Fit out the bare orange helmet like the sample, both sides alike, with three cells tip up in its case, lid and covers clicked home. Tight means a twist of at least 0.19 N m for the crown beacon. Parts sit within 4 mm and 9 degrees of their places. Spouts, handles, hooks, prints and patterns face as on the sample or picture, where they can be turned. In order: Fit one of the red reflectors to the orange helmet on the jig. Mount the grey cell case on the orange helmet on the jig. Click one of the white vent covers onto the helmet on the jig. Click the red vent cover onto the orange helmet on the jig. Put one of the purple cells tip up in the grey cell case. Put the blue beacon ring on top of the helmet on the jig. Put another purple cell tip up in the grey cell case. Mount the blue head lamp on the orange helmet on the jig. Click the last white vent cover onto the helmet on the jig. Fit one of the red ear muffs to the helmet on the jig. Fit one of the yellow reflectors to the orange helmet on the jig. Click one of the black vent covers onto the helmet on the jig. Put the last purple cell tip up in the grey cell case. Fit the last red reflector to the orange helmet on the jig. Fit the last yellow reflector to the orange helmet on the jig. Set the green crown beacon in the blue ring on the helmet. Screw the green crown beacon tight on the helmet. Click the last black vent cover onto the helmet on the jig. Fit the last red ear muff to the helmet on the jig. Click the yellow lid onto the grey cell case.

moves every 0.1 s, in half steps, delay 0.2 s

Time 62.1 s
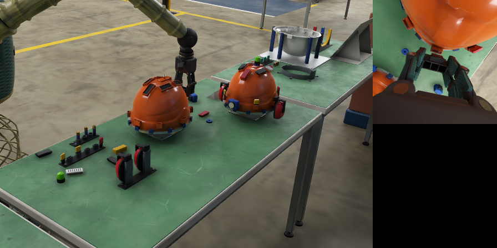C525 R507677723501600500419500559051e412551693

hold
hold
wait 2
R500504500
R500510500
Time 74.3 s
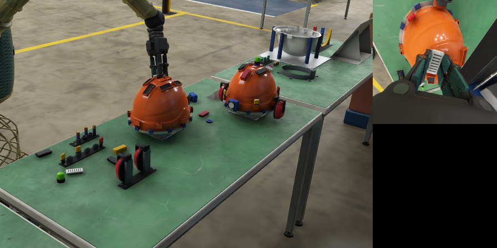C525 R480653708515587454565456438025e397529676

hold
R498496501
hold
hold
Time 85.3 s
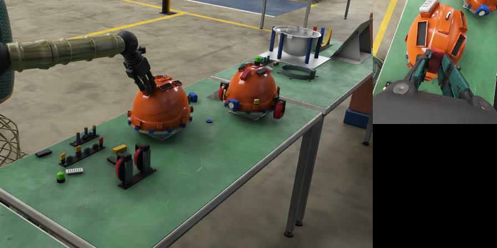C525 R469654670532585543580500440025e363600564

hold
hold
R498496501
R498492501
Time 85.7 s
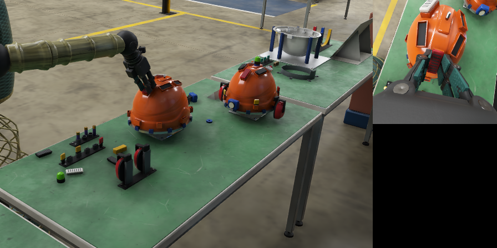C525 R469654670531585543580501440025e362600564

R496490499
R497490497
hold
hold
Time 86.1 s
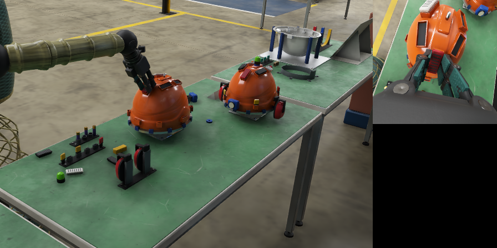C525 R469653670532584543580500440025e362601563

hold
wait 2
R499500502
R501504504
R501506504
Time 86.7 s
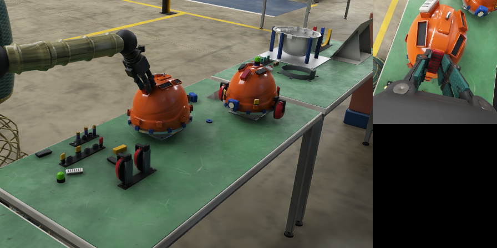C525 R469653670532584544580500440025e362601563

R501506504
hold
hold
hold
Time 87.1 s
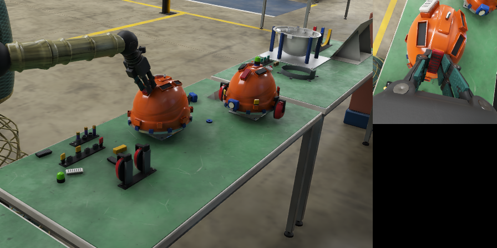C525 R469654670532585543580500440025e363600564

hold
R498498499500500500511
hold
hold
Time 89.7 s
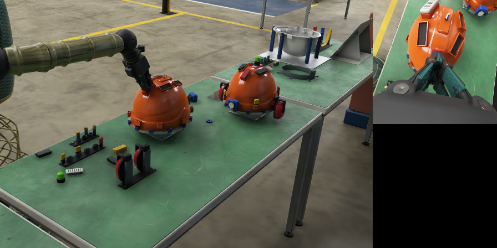C525 R469653670532584543580500440000e362603563

hold
R503510505
R504516507
R507520510
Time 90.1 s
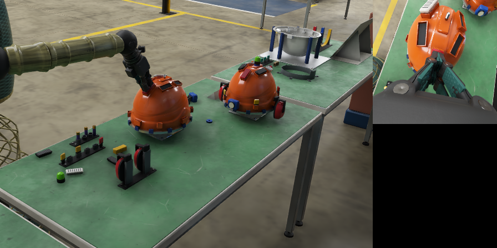C525 R469653670532584543580500440000e362602563

R509526513
hold
R509526513
hold
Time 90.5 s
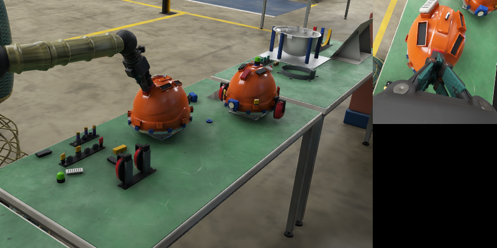C525 R469653670532584543580500440000e363601564

hold
R507522510
R506516508
R500504500
R493490496
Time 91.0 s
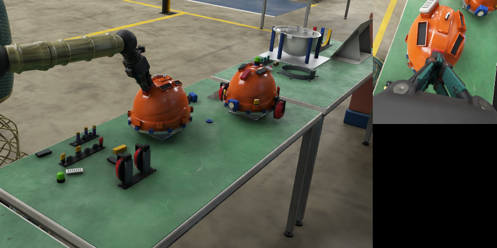C525 R469653670532584543580500440000e362602564

R478478491497502503500
R458472488492502506529e486530490
R436488490486504513500
R423514494482508518500
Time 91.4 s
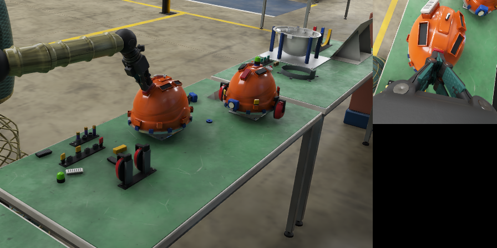C525 R466650669531586542580500440000e360607562

R414540502479508521500
R408562507477508522500
R410580509475506522500
R414588508477506520500
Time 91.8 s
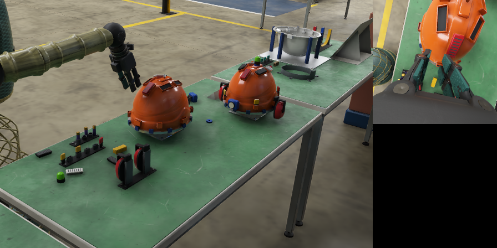C525 R449655667521593528576502435029e358610561

R419592508478508519500
R421590506478508519500
R429580507480506517500
R442566506485504514500
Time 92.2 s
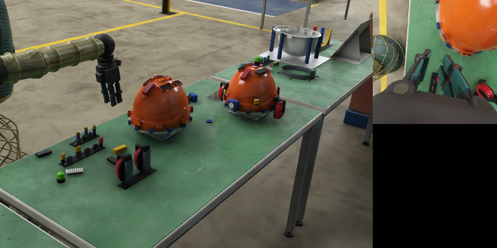C525 R431675669509599511572501431029e361607562

R458546502489504509500
R473528500494502507500
R489512501497502503500
hold
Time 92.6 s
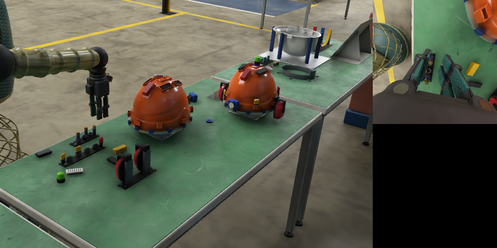C525 R420687669501600501570500428029e366602565

R499498502
hold
R499500502
R499508502
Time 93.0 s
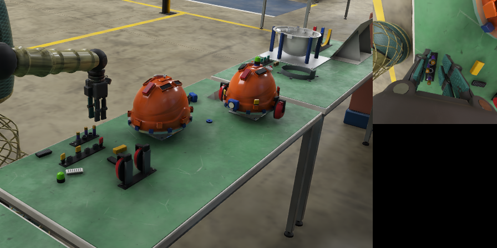C525 R420688670500600500569500428029e366601566

R499516502
R500526500
R500530500
R499530502e508508502
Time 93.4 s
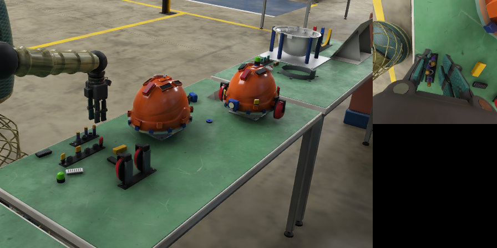C525 R420692670500600500569500428029e368601567

R498526501e506508502
R498516499
R499506502
R499502502
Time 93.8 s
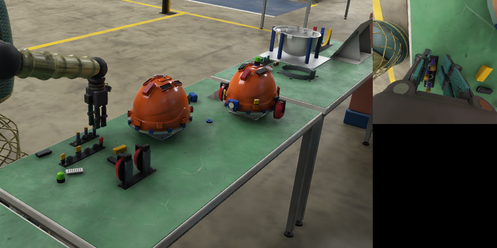C525 R419697670500600500569500428029e369601567

hold
hold
R500498500500500500471
hold
hold
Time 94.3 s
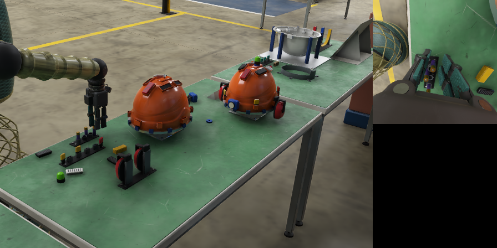C525 R419698670500600500569500428029e369601568

hold
hold
hold
hold
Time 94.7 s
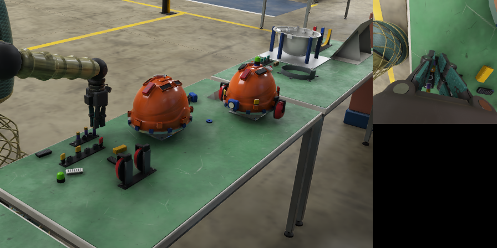C525 R420698670500600500569500428011e369601567

hold
R499494502
R499488502
R499476502
R499468502
R500460506
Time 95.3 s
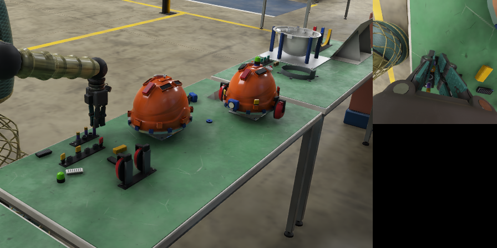C525 R420696670500600500569500428011e368602567

R504452514500504500500
R513448533500510500500
R522448552498516499500
R533450572498522501500
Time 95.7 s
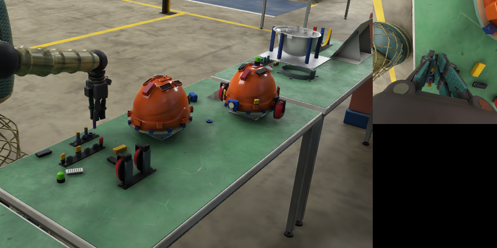C525 R420687672500600500567500426011e370596569

R543450588500528500500e575408586
R552450592500534500500e573420592
R561448593500536500500
R569446591502538501500
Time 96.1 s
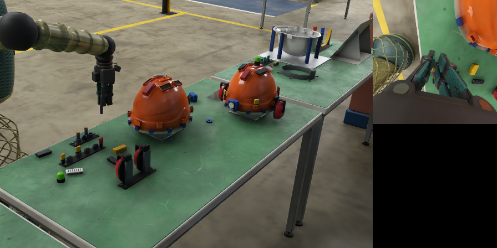C525 R428676688500600499553499415011e385576587

R575446586500540500500e552442594
R582446576501542498500e545456588
R590446570501542498500e539460586
R593448558500542500500e535468581
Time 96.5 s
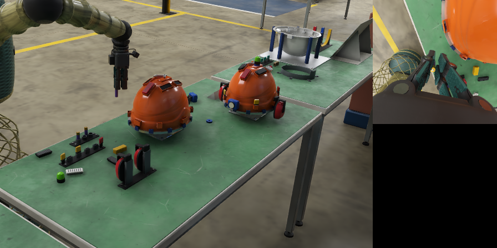C525 R443664707499600498526499404011e397563608

R600448550498542499500e531474578
R607454540499542498500e530480575
R613462529499542498500e529488571
R616478517499542498500e532502568
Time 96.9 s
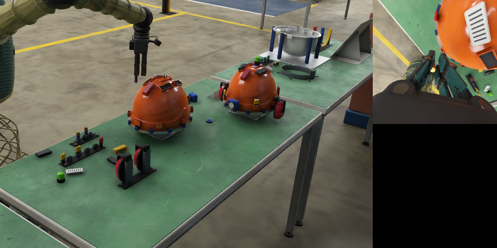C525 R464653719498600498495498400011e405557626

R617500507499542498500e535514566
R618522497499540498500e538526563
R614536489499536498500e541538560
R603548484497532497500e539548551
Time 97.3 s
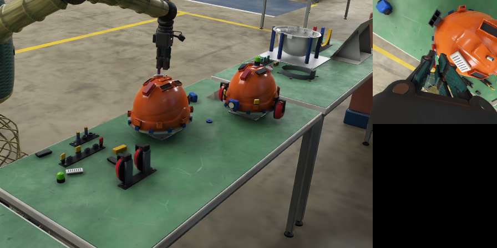C525 R489650723497600498465497407011e413560641

R591556481497528497500
R570554481499520496500
R546548484499514496500
R522534490
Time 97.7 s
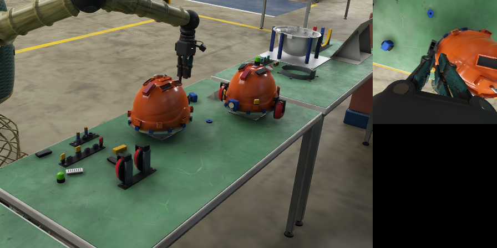C525 R510660720497600497444496417011e420570652

R508522494
R501510498500500500500
hold
hold
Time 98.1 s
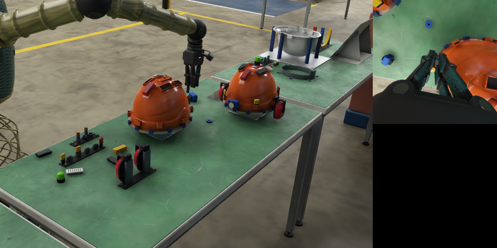C525 R515667719498600497441497420011e422573654

hold
R497500497502500499500
R497502495503500497500
R497504495503500497500
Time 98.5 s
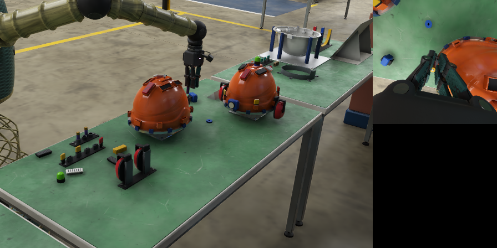C525 R515667719498600498440497420011e422573653

R499504498502500499500
R500508500
R499512502
R499514502
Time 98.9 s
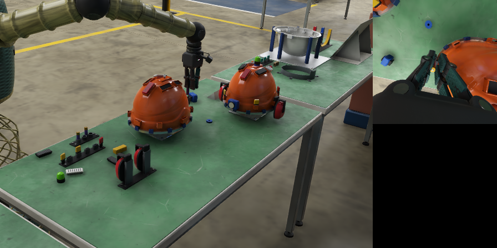C525 R514668718500600500440500420011e422573651

R498512501e504512495
R498512501e504512495
R500512500
R500506500
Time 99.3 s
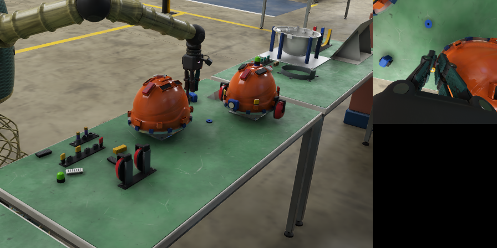C525 R514671718500600500440499420011e422576651

hold
hold
R499504502
R499514502
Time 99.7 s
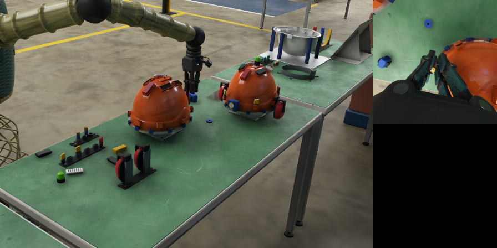C525 R514672718500600500440500420011e422576651

R499524502
R498528499
R498524499
R498518501
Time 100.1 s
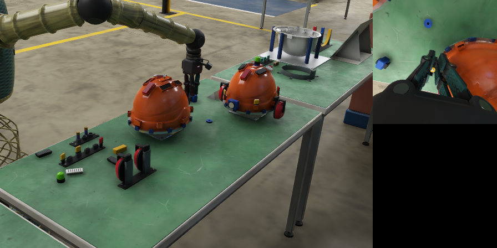C525 R514677718500600500440499420011e423578652

hold
hold
R500500500
hold
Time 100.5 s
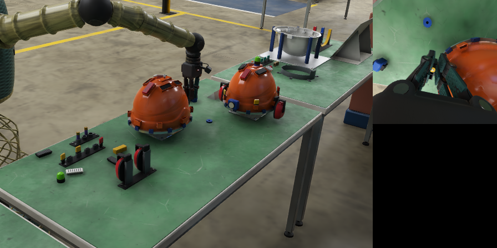C525 R514679718500600500440500420011e424578652

hold
hold
R499500502500500500511
hold
hold
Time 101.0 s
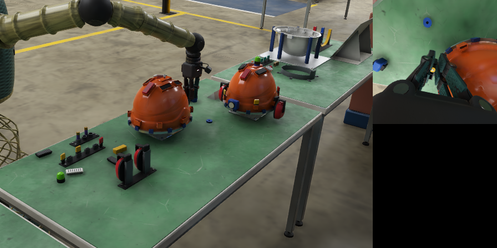C525 R514679718499600500440500420012e424579652

hold
R500494500
R500488500
R500478500500502500500
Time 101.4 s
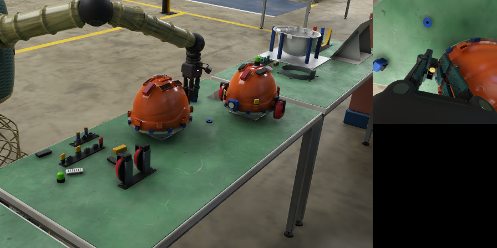C525 R514679718499600500440500420022e424579652

R502466501500508500500
R508460500500520500521e495486503
R519462499500536500500e499492510
R530472498498554499500e502494523
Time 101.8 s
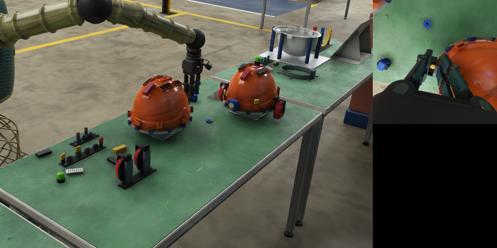C525 R515673718500600500435500424022e423576652

R536488498498568499500e506500535
R540510497500578500500e510512538
R543534496501582498500e517526542
R545562494499582498500e520542545
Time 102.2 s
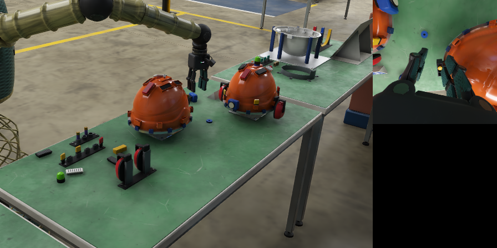C525 R523670717499600500407500463043e424576659

R544584498499580498500e521558548
R540594497501578498500e526570547
R537592496501570498500e521572544
R528574496499556498500e515560536
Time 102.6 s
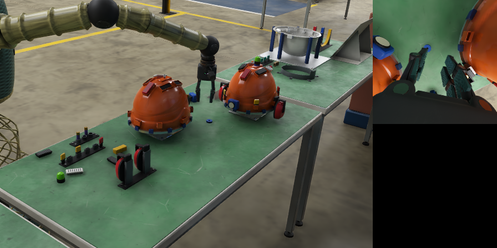C525 R532686716500600500403500522043e429589669

R517552499499538498500
R510528501501520498500
hold
R500500500500502500500
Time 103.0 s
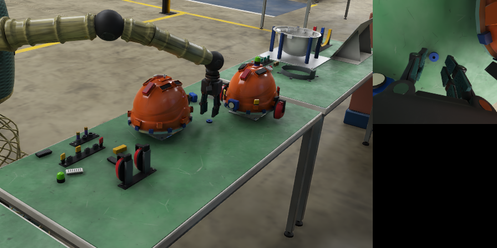C525 R537699716500600500414500551043e431599675

hold
hold
R500506500
R500514500
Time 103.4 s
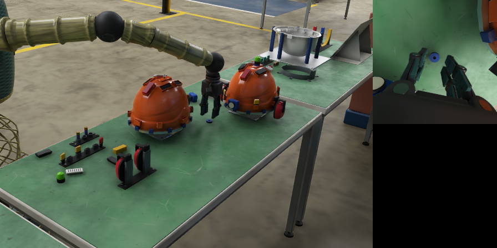C525 R537699716500600500414500552043e431599675

R499524502
R499528502
R500526500
R500522500501500498500
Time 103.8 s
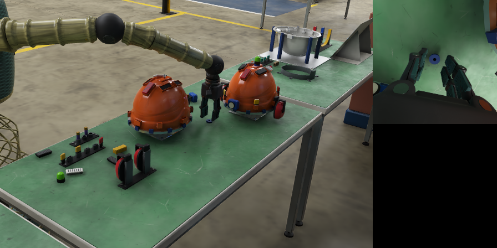C525 R537704716500600500414500552043e432602676

R499514502
R498506501
hold
R500500500
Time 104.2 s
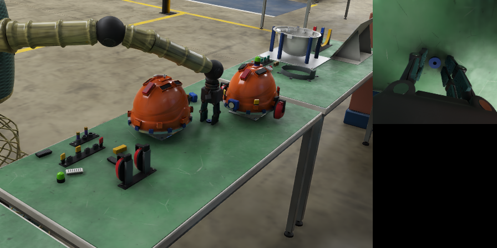C525 R537707716501600500414500552043e432604677

R500500500500500500460
R499500502500500500460
R500498500500500500460
R500500500500500500475
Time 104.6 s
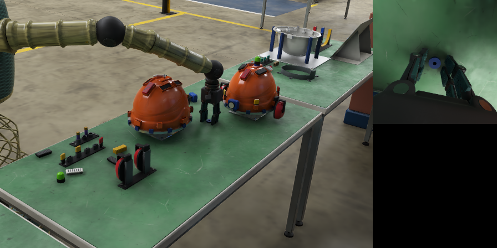C525 R537707716501600500414500552025e432604677

hold
hold
R498494501
R498484501
R494466498500496500500
